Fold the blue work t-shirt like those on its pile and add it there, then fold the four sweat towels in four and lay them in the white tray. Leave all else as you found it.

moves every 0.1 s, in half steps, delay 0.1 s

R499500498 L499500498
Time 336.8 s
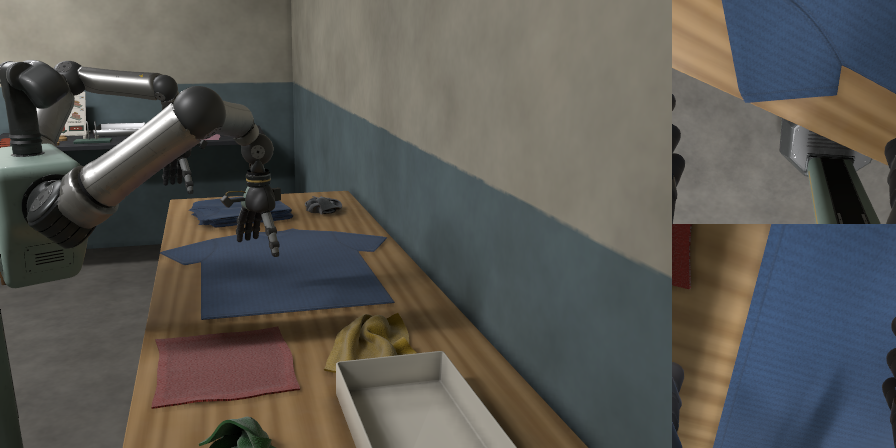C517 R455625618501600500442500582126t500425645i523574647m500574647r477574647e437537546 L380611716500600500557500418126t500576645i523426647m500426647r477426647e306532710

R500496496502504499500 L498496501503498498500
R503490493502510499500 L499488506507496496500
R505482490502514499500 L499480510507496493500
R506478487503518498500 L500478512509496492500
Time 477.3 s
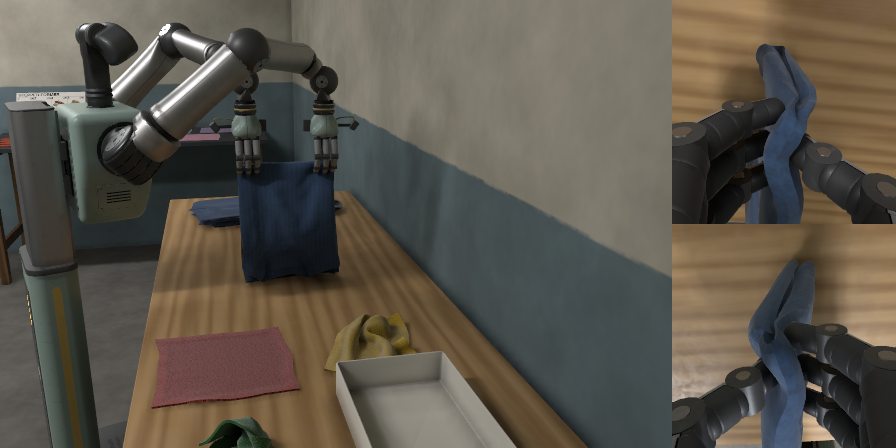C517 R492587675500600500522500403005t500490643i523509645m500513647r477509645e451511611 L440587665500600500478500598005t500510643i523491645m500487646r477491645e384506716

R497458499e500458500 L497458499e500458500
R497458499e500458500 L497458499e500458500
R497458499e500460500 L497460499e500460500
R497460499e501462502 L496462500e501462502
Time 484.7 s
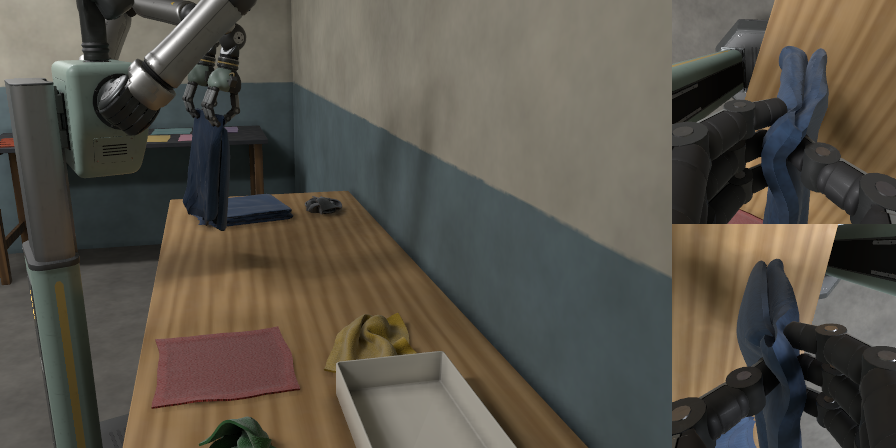C517 R417560694482598490414479453005t500491643i523509645m500513647r477509645e444479623 L392560740482598491586520547004t500509643i523492645m500487646r477492645e332477767

B515548496
B516553496
B518557496
B519561496
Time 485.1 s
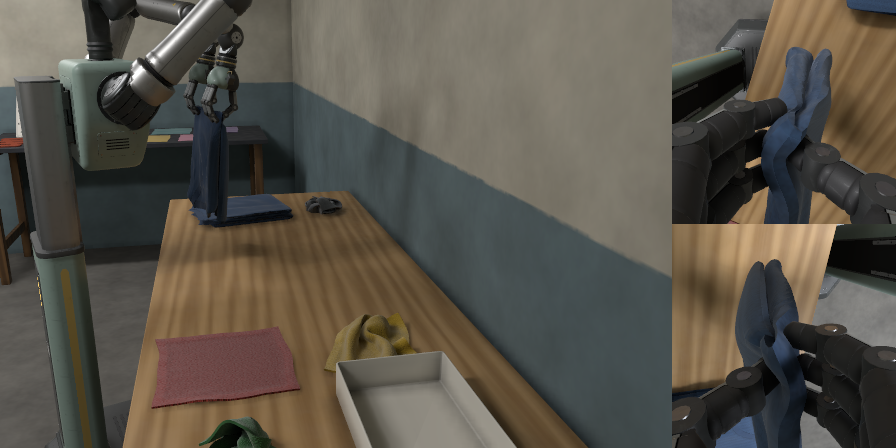C517 R412560715481598491414479454005t500491643i523509645m500513647r477509645e439479643 L387560762482598491586520546004t500509643i523492645m500487646r477492645e328477788

B520563496
B520565495
B520565495
B520566495
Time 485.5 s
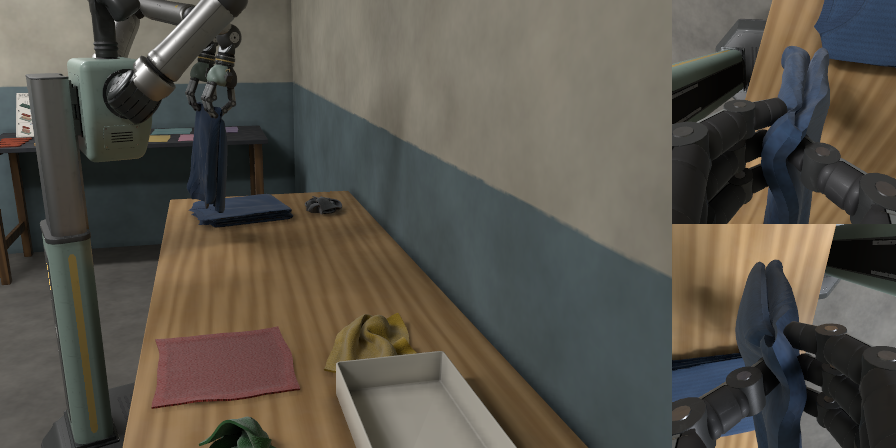C517 R406560743481598491413479455005t500491643i523509645m500513647r477509645e432479670 L382560790482598491587520545004t500509643i523492645m500487646r477492645e323477816

B520564495
B520562496
B519559496
B517556496
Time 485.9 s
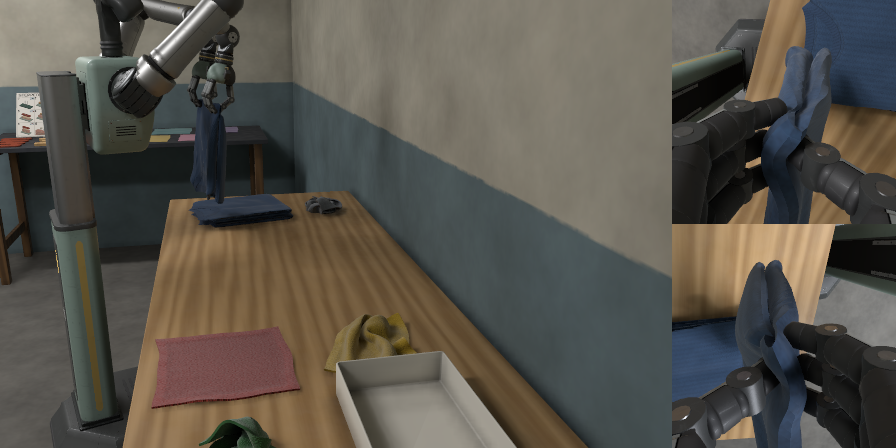C517 R400560770481598491413479456005t500491643i523509645m500513647r477509645e425479697 L376560818482598491588520544004t500509643i523492645m500487646r477492645e319477845

B515550496
B514545497
B512538497
B510532498
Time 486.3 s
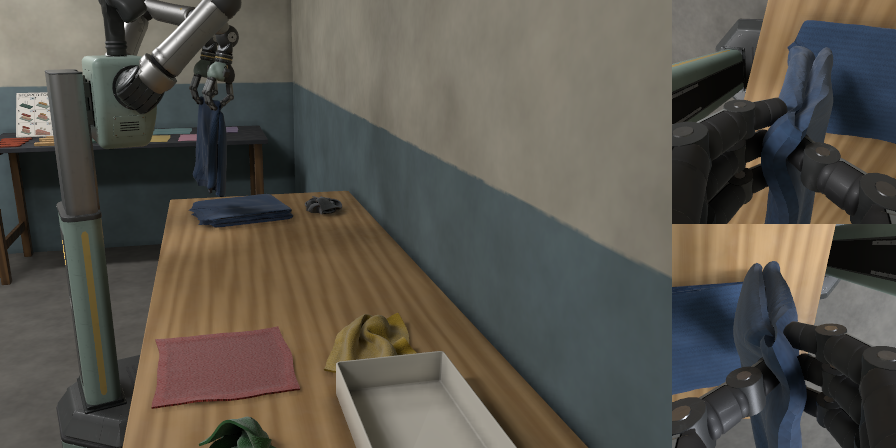C517 R396560792481598491412479457005t500491643i523509645m500513647r477509645e420479719 L373560839482598491588520543004t500509643i523492645m500487646r477492645e315477868

B507525498
B505517499
B503509499
hold
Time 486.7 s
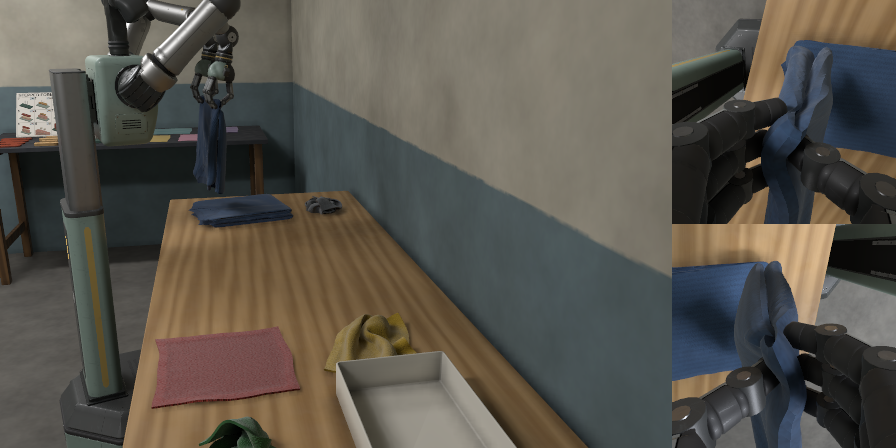C517 R394560801481598491412479457005t500491643i523509645m500513647r477509645e417479730 L371560849482598491588520542004t500509643i523492645m500487646r477492645e313477880

hold
hold
hold
hold
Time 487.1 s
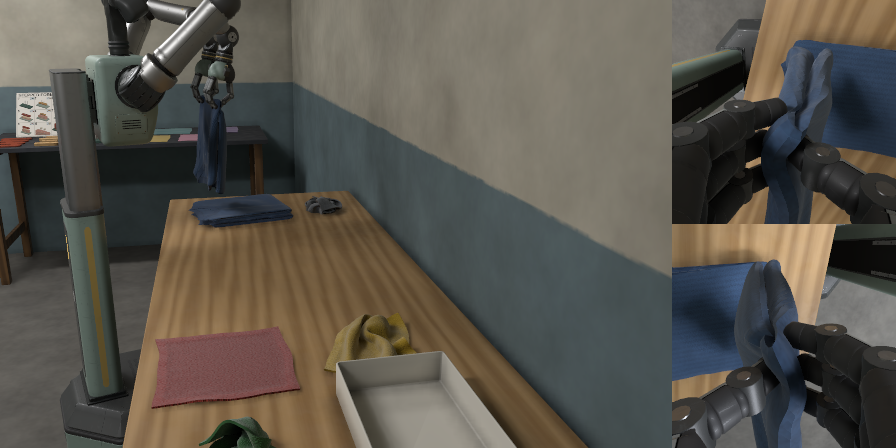C517 R394560801481598491412479457005t500491643i523509645m500513647r477509645e417479731 L371560848481598491588520542004t500509643i523492645m500487646r477492645e313477881

hold
hold
hold
hold
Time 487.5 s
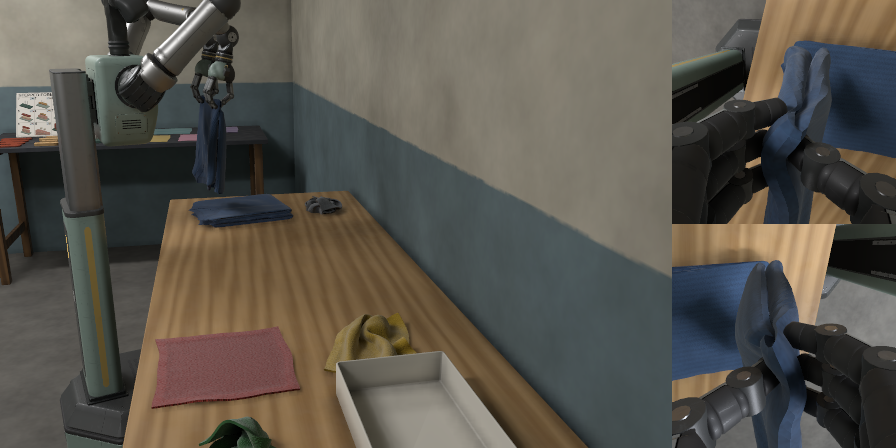C517 R394560801481598491412479457005t500491643i523509645m500513647r477509645e417479731 L371560849481598491588520542004t500509643i523492645m500487646r477492645e313477881

hold
hold
hold
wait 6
R491500494 L491500494501500502500
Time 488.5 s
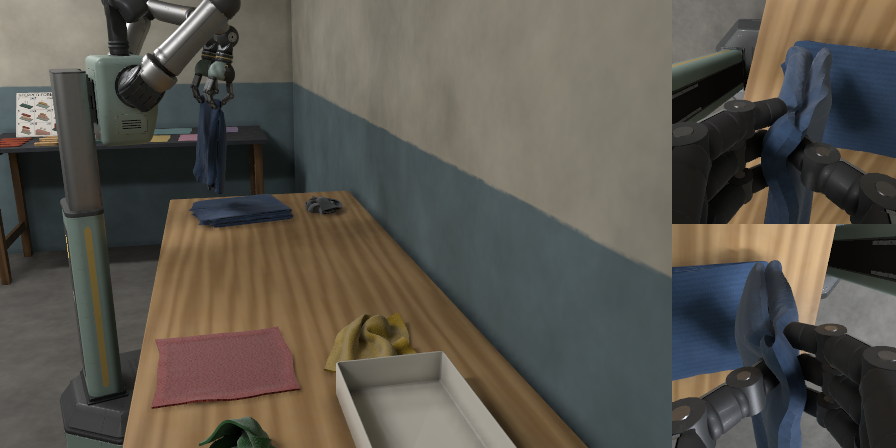C517 R394560801481598491412479457005t500491643i523509645m500513647r477509645e417479731 L371560849481598491588520542004t500509643i523492645m500487646r477492645e313477881

R485500491499500503500 L485500491499500503500
R477500486499500506500 L477500486498500504500
R471500485497500507500 L470500484497500507500
R466502481495502508500 L466502481497500509500
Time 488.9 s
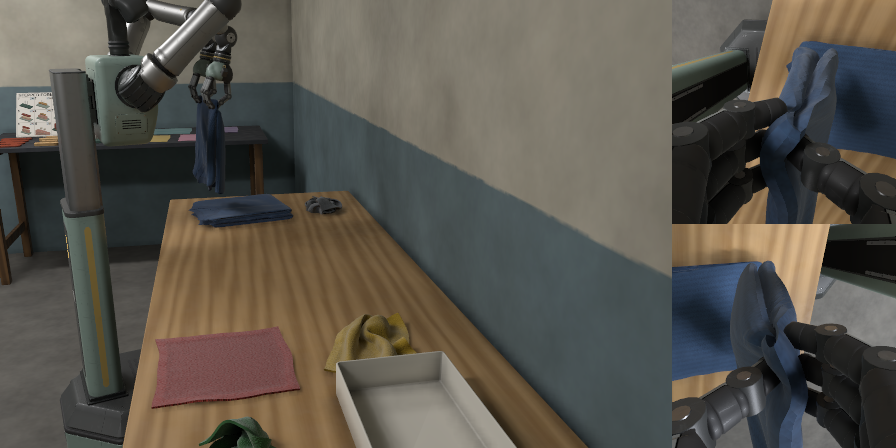C517 R391560800479597491412477457005t500491643i523509645m500513647r477509645e418480730 L369560847480597491588522542004t500509643i523492645m500486646r477492645e313477881

R463504479494502509500 L463504479495500510500
R464504481495500510500 L465504480495500510500i500505498
R467504483497500509500 L467506483495500510500
R473506484497502509500 L471506485495502510500
